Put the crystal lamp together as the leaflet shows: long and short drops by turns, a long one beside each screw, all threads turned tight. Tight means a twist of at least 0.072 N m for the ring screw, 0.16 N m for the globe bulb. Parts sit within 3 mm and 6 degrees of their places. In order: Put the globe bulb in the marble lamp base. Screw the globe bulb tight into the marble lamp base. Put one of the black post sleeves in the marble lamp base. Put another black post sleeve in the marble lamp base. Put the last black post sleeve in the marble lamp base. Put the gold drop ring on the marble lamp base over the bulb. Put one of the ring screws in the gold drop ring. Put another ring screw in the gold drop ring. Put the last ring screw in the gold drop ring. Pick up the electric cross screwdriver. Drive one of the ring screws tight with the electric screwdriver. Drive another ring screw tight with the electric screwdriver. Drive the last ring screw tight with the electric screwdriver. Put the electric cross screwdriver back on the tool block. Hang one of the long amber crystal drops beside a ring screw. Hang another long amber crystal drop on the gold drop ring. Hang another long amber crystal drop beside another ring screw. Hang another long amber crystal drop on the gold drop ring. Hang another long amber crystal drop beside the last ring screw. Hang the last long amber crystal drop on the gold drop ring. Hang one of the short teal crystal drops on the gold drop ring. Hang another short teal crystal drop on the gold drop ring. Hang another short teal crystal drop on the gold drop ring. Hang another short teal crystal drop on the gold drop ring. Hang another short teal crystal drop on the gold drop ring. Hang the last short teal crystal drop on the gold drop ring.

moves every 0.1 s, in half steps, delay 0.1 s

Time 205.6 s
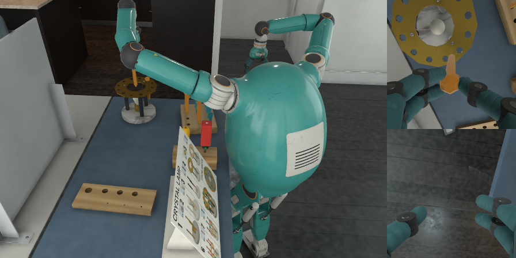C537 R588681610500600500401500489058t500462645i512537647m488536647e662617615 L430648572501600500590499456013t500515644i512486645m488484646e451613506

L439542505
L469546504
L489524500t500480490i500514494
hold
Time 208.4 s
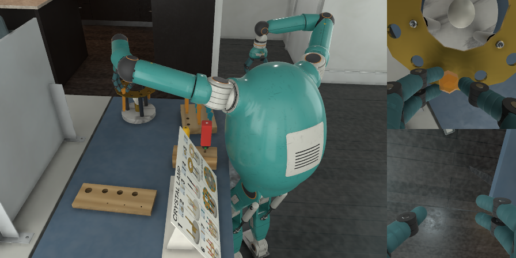C537 R588681610500600500401500489058t500462645i512537647m488536647e662616615 L424680573497600502590504457018t500517644i512482646m488480646e448623501

L594474482499500498500t500506501i500494500m500495500
L610498479t500506501m500496500
L617506479t500505501i500496500
L617508481499500496500
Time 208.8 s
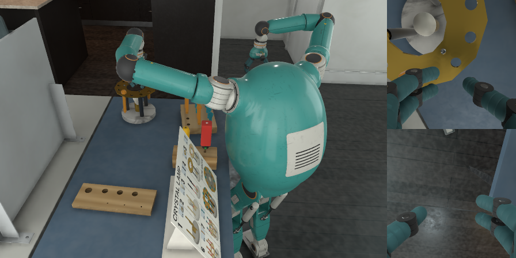C537 R588681610500600500401500489058t500462645i512537647m488536647e662616615 L446677569497600502590504457030t500523645i512477646m488476647e448620494

L617508481t500502501
L615508480e502488499
L617506479500500496500e504486509
L617506479e504490520
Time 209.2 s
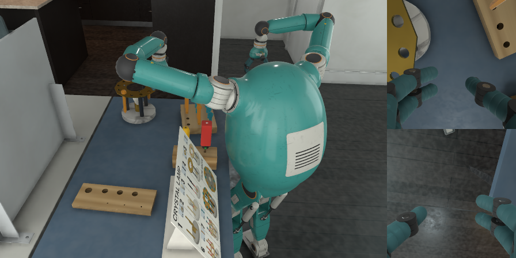C537 R588680610500600500401500489058t500462645i512537647m488536647e662616615 L472679564498600501590502457032t500525646i512476646m488476647e448618494

L615510480e503494533
L617508481499500496500e508488546
L617508479
L614512478
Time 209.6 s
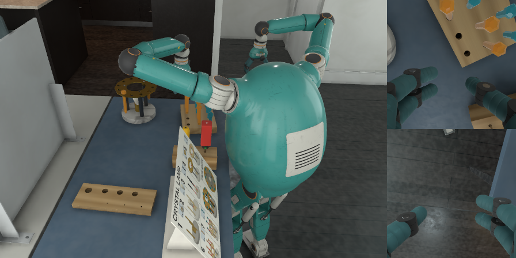C537 R588681610500600500401500489058t500462645i512537647m488536647e662617615 L497681560499600501590501457032t500525646i512476646m488476647e450616503

L606522479
L575542487
L536554494499500496500
L512538497
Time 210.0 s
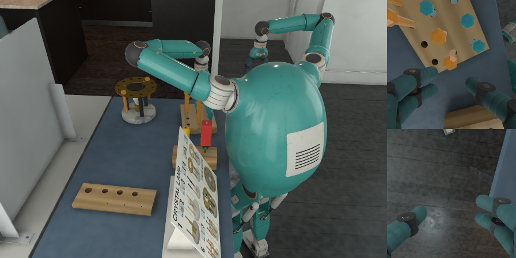C537 R588681610500600500401500489058t500462645i512537647m488536647e662617615 L514689557499600500590501457032t500525646i512476646m488476647e453618517

hold
hold
L500500500
L498504501
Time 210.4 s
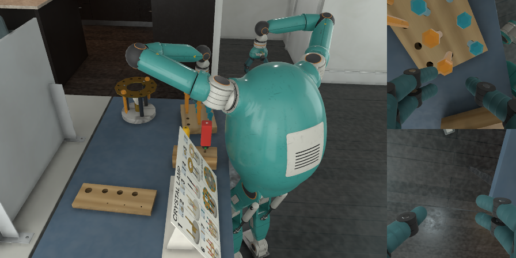C537 R588681610500600500401500489058t500462645i512537647m488536647e662617615 L514690557500600500590500457032t500525646i512476646m488476647e452619517

L496520506
L494538511
L497542508e498516512
L499536503
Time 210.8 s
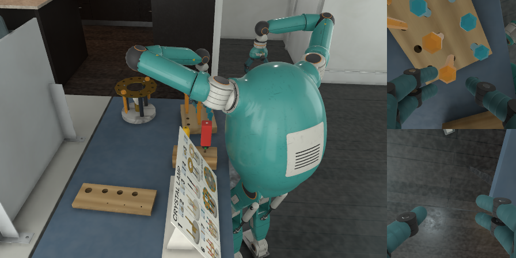C537 R588681610500600500401500489058t500462645i512537647m488536647e662617615 L513697558500600500590500457032t500525646i512476646m488476647e452622519

L500520500
hold
hold
Lt500496500i500504500m500504500
Lt500492500i500507500m500507500
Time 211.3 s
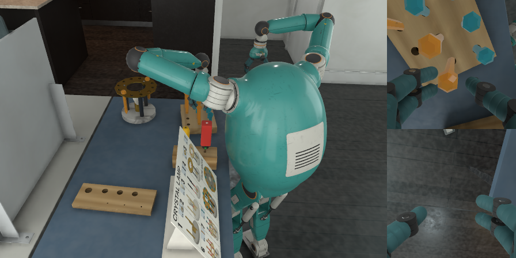C537 R588681610500600500401500489058t500462645i512537647m488536647e662617615 L513700558500600500590500457032t500525646i512476646m488476647e452623520

Lt500493498i500505499m500505499
Lt500497500i500502500m500502500
Lt500496500i500504500m500505500
Lt500502501i500499501m500504501
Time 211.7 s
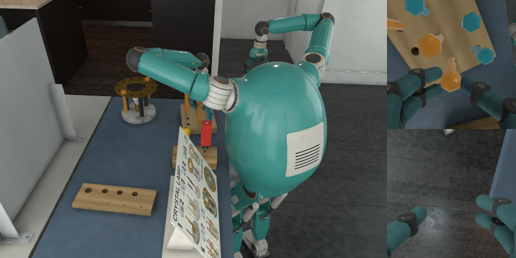C537 R588681610500600500401500489058t500462645i512537647m488536647e662617615 L513700558500600500590500457021t500519645i512481646m488481646e452623520

Lm500504500
Lt500491497i500507498m500505498
Lt500481493i500514495m500511495
Lt500480491i500516494m500512494
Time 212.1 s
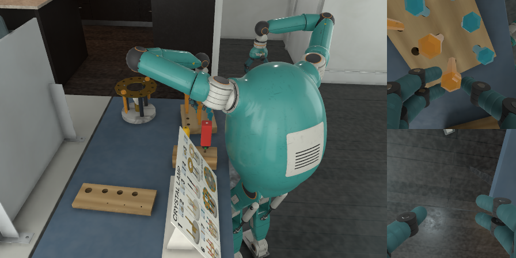C537 R588681610500600500401500489058t500462645i512537647m488536647e662617615 L513700558500600500590500457015t500517645i512482647m488487646e452623520

Lt500484493i500516494m500510496
L500492500t500487495i500514495m500507498
L500480500t500488495m500506498
L498446501t500489496
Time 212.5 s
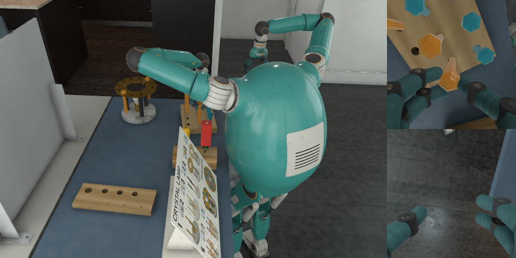C537 R588681610500600500401500489058t500462645i512537647m488536647e662617615 L513699558500600500590500457013t500515645i512482647m488488645e452622520

L491416504501498502500t500489496i500513496m500505498
L463408509501494502500t500488495i500514495m500506498
L434416512500490500500t500487494m500507497
L412424516499488498500t500486494i500515495m500508497
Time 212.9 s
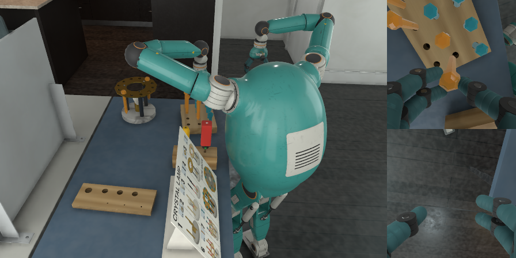C537 R588681610500600500401500489058t500462645i512537647m488536647e662617615 L508681559500600501591501460013t500515645i512482647m488488645e451615509

L402432518500486500500m500507497e492486438
L400436519499486503500t500487495e500486452
L401436521499486503500
L402438520498486501500
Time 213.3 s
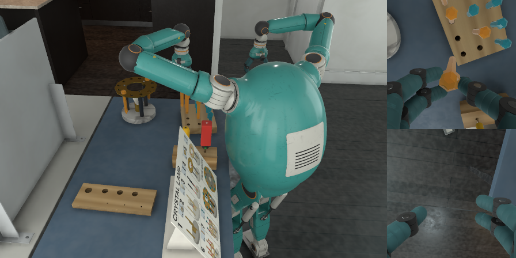C537 R588681610500600500401500489058t500462645i512537647m488536647e662617615 L486666563500600500595500469013t500515645i512482647m488488645e450613498

L400434519501484502500i500514495m500506498
L397442518501484502500
L393450519501486502500t500488495i500513495m500505498
L391464523499484503500
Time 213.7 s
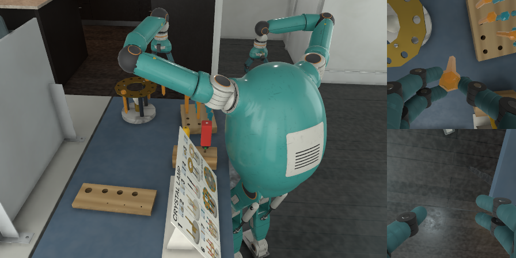C537 R588681610500600500401500489058t500462645i512537647m488536647e662617615 L464653567501600501598499480013t500515645i512482647m488488645e451612496

L392480522499484503500t500489495e503498523
L420514515499490503500e501502513
L454540508501494502500
L480536504
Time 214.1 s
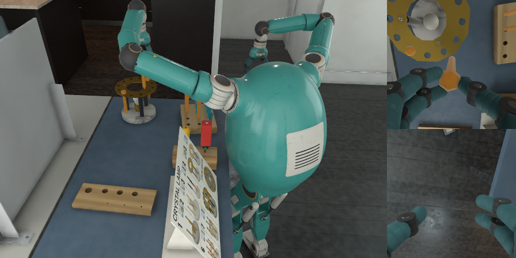C537 R588681610500600500401500489058t500462645i512537647m488536647e662617615 L444652571501600500599499490013t500515645i512482647m488488645e450613500

hold
hold
hold
L504508500506500509500t500488495i500514495
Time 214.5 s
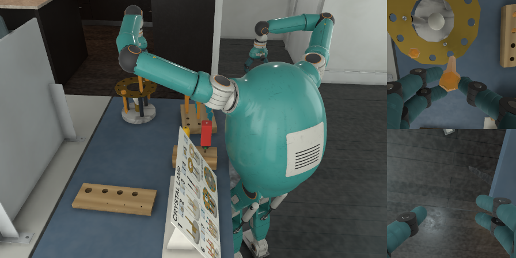C537 R588681610500600500401500489058t500462645i512537647m488536647e662617615 L443654571501600501600499490013t500515645i512482647m488488645e450614499

L508518499510500515500
L507530497509500511500
L502544499
L498566501
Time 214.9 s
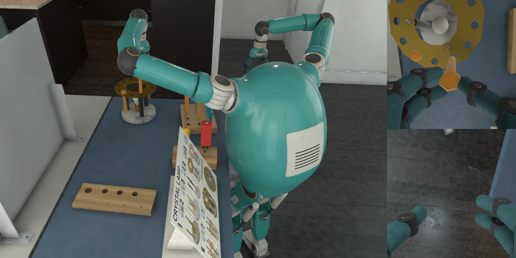C537 R588681610500600500401500489058t500462645i512537647m488536647e662617615 L444660571493600506599508491013t500515645i512482647m488488645e449615495

L500584500
L500592500
L502590499
L502574499
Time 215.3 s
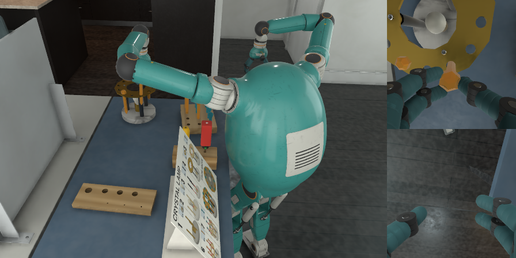C537 R588681610500600500401500489058t500462645i512537647m488536647e662617615 L444678571493600506599508491013t500515645i512482647m488488645e448621494

L502552499
L503528501
Lt500488495i500515494e501496502
Lt500488495i500516493m500507498
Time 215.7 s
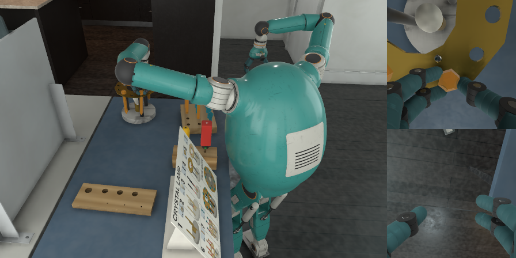C537 R588681610500600500401500489058t500462645i512537647m488536647e662617615 L443687571492600506599508491013t500514644i512481647m488487645e447622494

Lt500487495i500517493m500508498
Lt500490496i500513495m500506498
Lt500497499i500505499m500502499
L503496503t500501500i500499500m500499500
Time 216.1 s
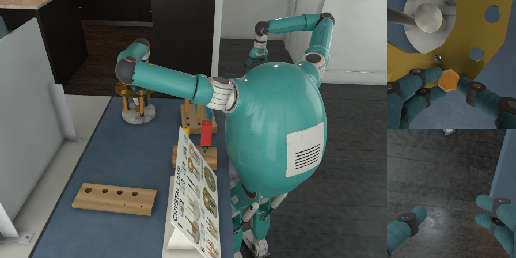C537 R588681610500600500401500489058t500462645i512537647m488536647e662617615 L443687571492600506599508491013t500514644i512481647m488487645e447622494

L510462503t500503500i500498500m500498500
L525430503t500504500i500498500m500497500
L563440501499500498500t500504500i500497500m500496500
L598478497496500495500t500508501i500496500m500492501
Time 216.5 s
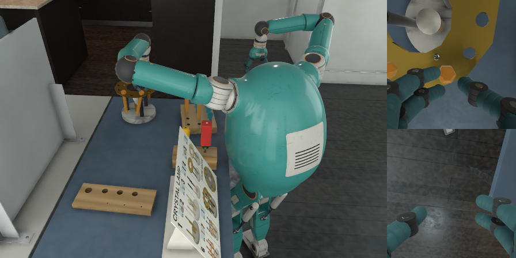C537 R588681610500600500401500489058t500462645i512537647m488536647e662617615 L448678571493600506599508491019t500517644i512478647m488484645e448619494

L614502499m500493501e503490525
L617510500499500496500t500505501i500499500e506486530
L620512499498500494500t500503500m500497500
L618512498496500495500t500502500m500498500
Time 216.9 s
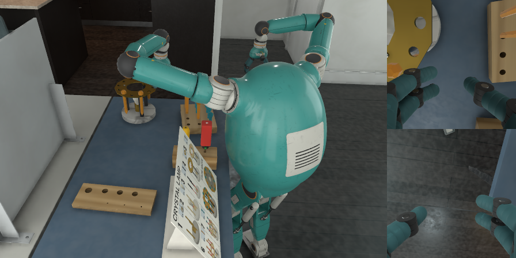C537 R588681610500600500401500489058t500462645i512537647m488536647e662617615 L472678571495600504599505491031t500524645i512475647m488477646e449617501

L620512497496500495500
L620514497498500494500
L616516499498500494500e523492573
L607524498496500495500
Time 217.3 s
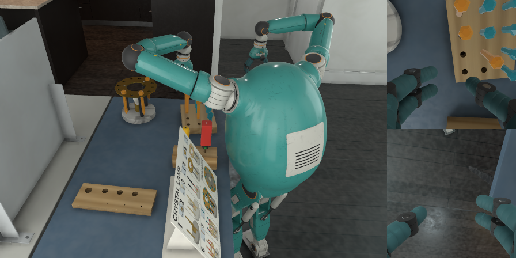C537 R588681610500600500401500489058t500462645i512537647m488536647e662617615 L499681570498600502600502491033t500526645i512476647m488476646e453616515

L573544499
L539558500
L514540498
L502512499501500497500
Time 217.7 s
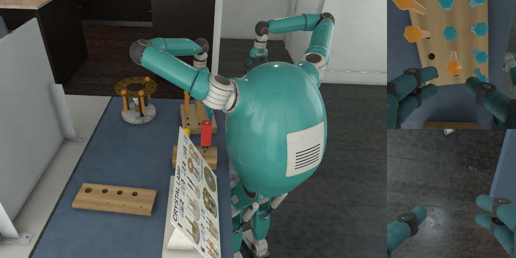C537 R588681610500600500401500489058t500462645i512537647m488536647e662617615 L512691570499600500600501491033t500526645i512476647m488476646e455619525

hold
hold
L500500500
hold
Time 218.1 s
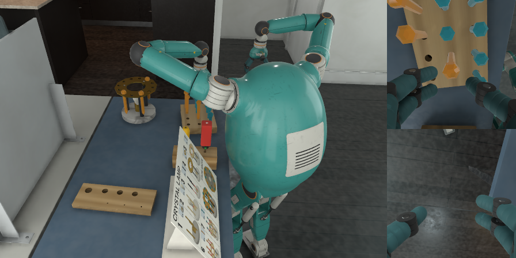C537 R588681610500600500401500489058t500462645i512537647m488536647e662617615 L512691570500600500600500491033t500526645i512476647m488476646e455620525

hold
L502524499
L506546498
L504544499
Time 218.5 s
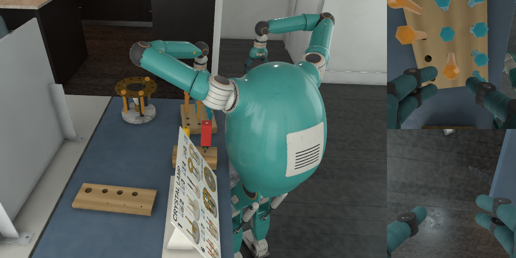C537 R588681610500600500401500489058t500462645i512537647m488536647e662617615 L513695570500600500600500491033t500526645i512476647m488476646e455622526

L502526499
L500514500
L500504500
Le503492501
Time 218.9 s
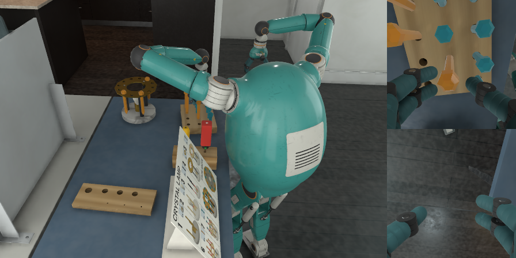C537 R588681610500600500401500489058t500462645i512537647m488536647e662617615 L513700570500600500600500491033t500526645i512476647m488476646e455625527

hold
hold
Lt500496500i500505499m500503500
Lt500490500i500506499m500510500
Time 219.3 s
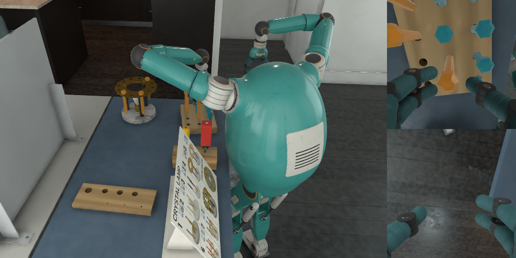C537 R588681610500600500401500489058t500462645i512537647m488536647e662617615 L513700570500600500600500491033t500525645i512476647m488476646e455623527

Lt500490500
Lt500495500i500505500m500504500
Lt500497500i500504500m500503500
Lt500497499i500501500
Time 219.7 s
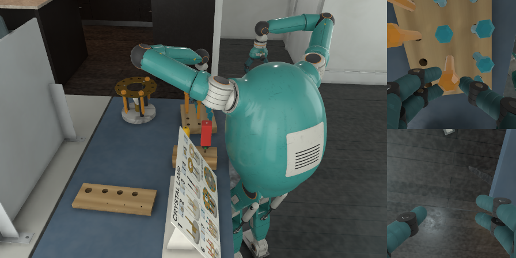C537 R588681610500600500401500489058t500462645i512537647m488536647e662617615 L513700570500600500600500491017t500517646i512481647m488484646e455623527

Lt500490496i500506498m500507498
Lt500484493i500510496m500511496
Lt500486494m500510496
L500492500t500488495
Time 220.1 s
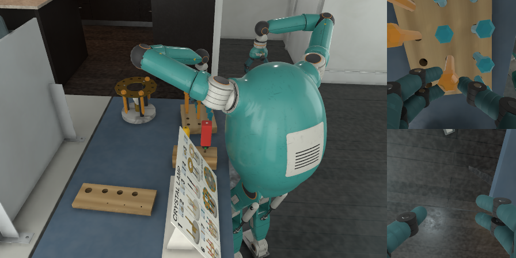C537 R588681610500600500401500489058t500462645i512537647m488536647e662617615 L513700570500600500600500491014t500514645i512482646m488485646e455623527

L500480500t500489496m500509497
L498450501m500508497
L493422499
L470414495t500488495i500510497m500509497
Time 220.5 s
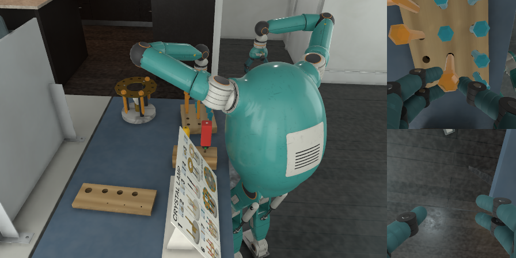C537 R588681610500600500401500489058t500462645i512537647m488536647e662617615 L512689570500600501600500491014t500515645i512482646m488486646e455619524

L441418492t500486494i500511496m500510496
L419428492t500485494i500512496m500511496
L407436494t500486494e488480427
L406438503
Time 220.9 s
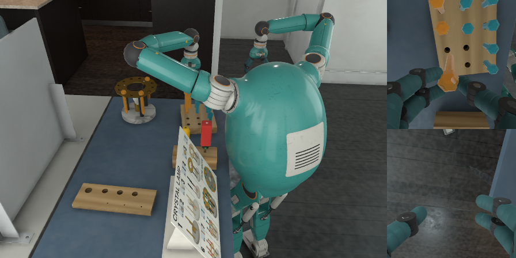C537 R588681610500600500401500489058t500462645i512537647m488536647e662617615 L496673568501600501600499491013t500514645i512482646m488486646e452614508

L408438511499500503500m500510496
L408438522
L411438531
L416440543t500488495i500511496
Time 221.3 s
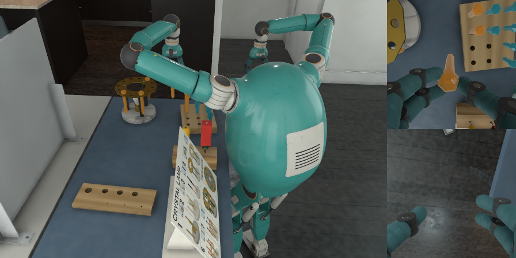C537 R588681610500600500401500489058t500462645i512537647m488536647e662617615 L476659572501600500600500491013t500514645i512482646m488486646e451612503

L418444553
L421456562
L427472566e518492562
L450508553
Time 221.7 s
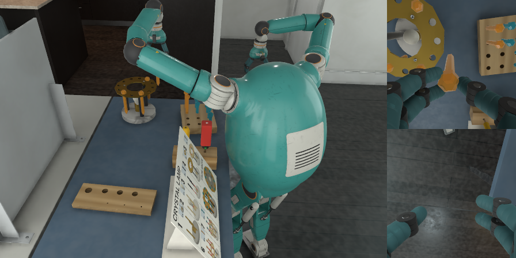C537 R588681610500600500401500489058t500462645i512537647m488536647e662617615 L459650585501600500600499490013t500514645i512482646m488486646e454611514

L474536532
L488536513
hold
L500500500501500502500
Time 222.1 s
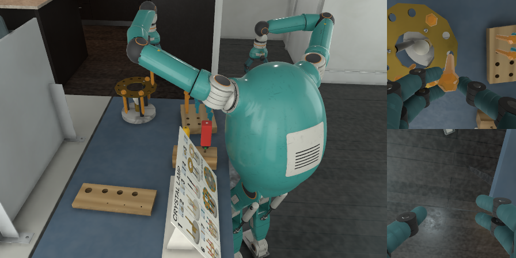C537 R588681610500600500401500489058t500462645i512537647m488536647e662616615 L455655589501600500600499490013t500514645i512482646m488486646e454613517

hold
L502502499
L502520499501500502500
L504544499503500503500
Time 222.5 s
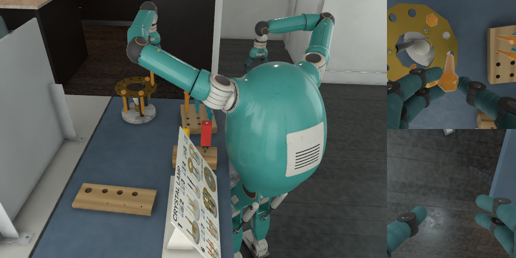C537 R588681610500600500401500489058t500462645i512537647m488536647e662616615 L456657589499600500600501490013t500514645i512482646m488486646e454614516

L504572499
L499590498
L499598498
L500594500e490528497
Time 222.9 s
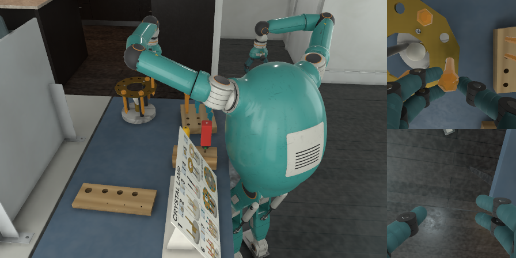C537 R588681610500600500401500489058t500462645i512537647m488536647e662616615 L456675588498600501600502491013t500514645i512482646m488486646e451621514

L500578500e494522500
L500556500e496518500
L502526499
L502508499t500492497i500508497m500506498
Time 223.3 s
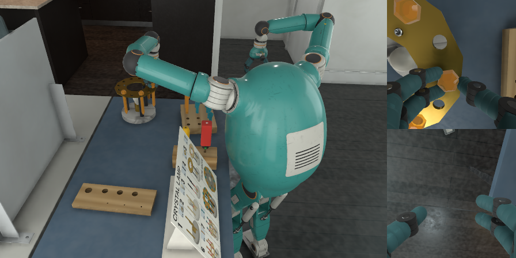C537 R588681610500600500401500489058t500462645i512537647m488536647e662616615 L456687589498600502600502491013t500514645i512482646m488486646e450624514

Li500509497
Lt500490496i500510497m500507498
Lt500492497i500508497m500506498
Lt500497499i500503499m500502499
L502494499t500501500i500499500m500499500
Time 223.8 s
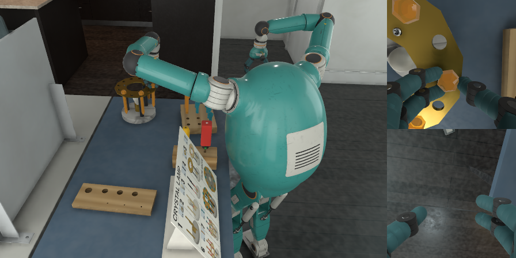C537 R588681610500600500401500489058t500462645i512537647m488536647e662617615 L456687589498600502600502491014t500515645i512482646m488486646e450624514

L510460494t500502500i500498500m500498500
L524426484t500503500i500497500m500497500
L557444460t500504500i500496500m500496500
L589490436499500498500t500508500i500495500m500493500
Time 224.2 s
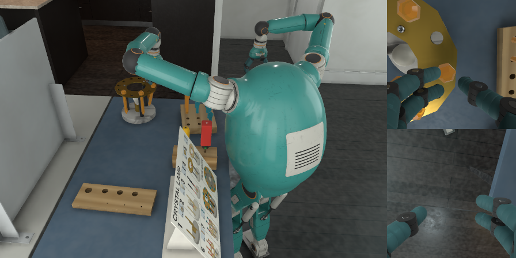C537 R588681610500600500401500489058t500462645i512537647m488536647e662616615 L460678586498600502600502491019t500517645i512479646m488483646e450620510

L599526430t500507500i500498500
L593544432497500497500t500505500m500495500e496496474
L580548442m500497501
L566542454t500501500
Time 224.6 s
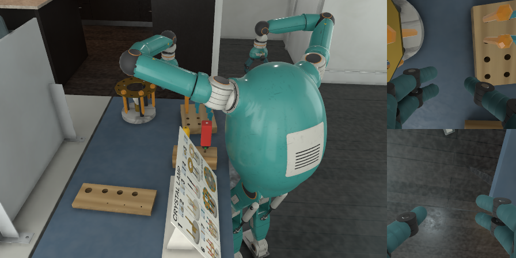C537 R588681610500600500401500489058t500462645i512537647m488536647e662617615 L480684571499600501600502490031t500525645i512476646m488477646e449619504

L537524474
hold
hold
hold
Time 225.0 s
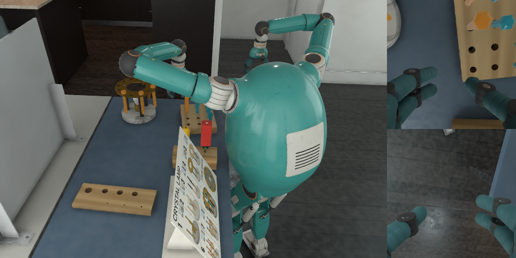C537 R588681610500600500401500489058t500462645i512537647m488536647e662617615 L487688567499600501600501490033t500525645i512476646m488475647e449620504

hold
hold
B501499500
B509494502
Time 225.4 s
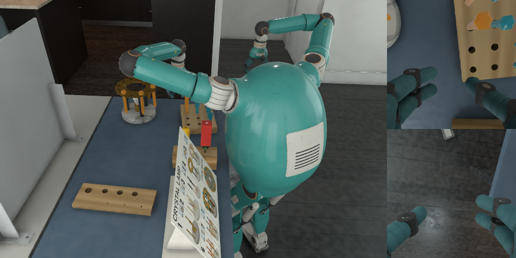C537 R588681610500600500401500489058t500462645i512537647m488536647e662617615 L487688567499600500600501490033t500525645i512476646m488475647e449620504

B522486504
B533479506
B538476507
B537477507
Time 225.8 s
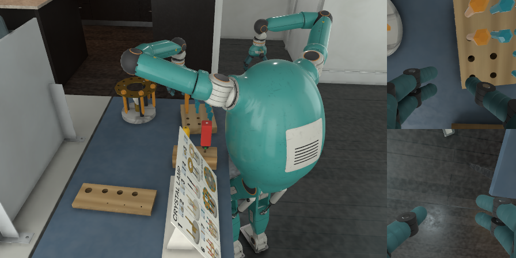C537 R588681622500600500401500487058t500462645i512537647m488536647e661617632 L487688577499600500600501492033t500525645i512476646m488475647e450620517

B528482505
B514491503
L501498491502500499500
hold
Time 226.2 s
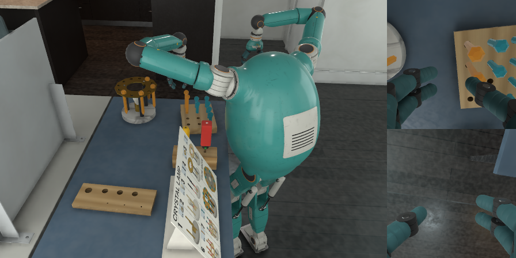C537 R587681636500600499401500486058t500462645i512537647m488536647e661617642 L487688589499600500600501493033t500525645i512476646m488475647e451620525

hold
hold
hold
hold
